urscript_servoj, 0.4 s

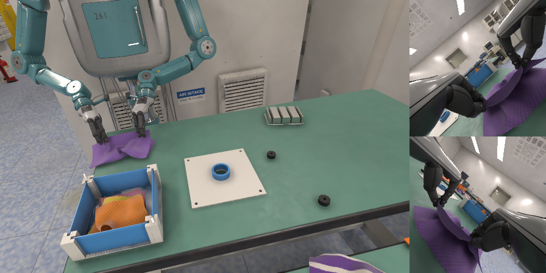R joints 3 34 -54 104 -43 -34 78, 382 -104 56, 41 19 -89, 86 26 45, 0, tips 14 42 124, 23 49 125, 3 49 126. L joints 13 22 -71 97 -47 -58 87, 382 31 53, 43 -10 -90, -89 11 -44, 0, tips 13 -38 125, 22 -46 124, 5 -47 125. Torso joints 436. Base. Camera 1102 175 503, -81 10 -57, 18 98 -8
servoj([0.0455, 0.5956, -0.9345, 1.8195, -0.7463, -0.5892, 1.3659]) # right
rq_move(255) # right
set_thumb([0.014, 0.042, 0.124]) # right
set_index([0.023, 0.049, 0.125]) # right
set_middle([0.003, 0.049, 0.126]) # right
servoj([0.2336, 0.3754, -1.2369, 1.6997, -0.8211, -1.0186, 1.5228]) # left
rq_move(255) # left
set_thumb([0.013, -0.038, 0.125]) # left
set_index([0.022, -0.046, 0.124]) # left
set_middle([0.005, -0.047, 0.125]) # left
set_torso([0.436])
set_base([0.000, 0.000, 0.0000])

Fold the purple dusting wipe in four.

servoj([-0.0331, 0.5718, -0.8941, 1.7969, -0.8922, -0.5469, 1.4474]) # right
set_thumb([0.017, 0.060, 0.117]) # right
set_index([0.020, 0.036, 0.120]) # right
set_middle([0.004, 0.042, 0.122]) # right
servoj([0.2056, 0.3732, -1.2680, 1.6739, -0.9123, -1.0328, 1.5880]) # left
set_thumb([0.017, -0.059, 0.117]) # left
set_index([0.020, -0.036, 0.119]) # left
set_middle([0.005, -0.041, 0.122]) # left
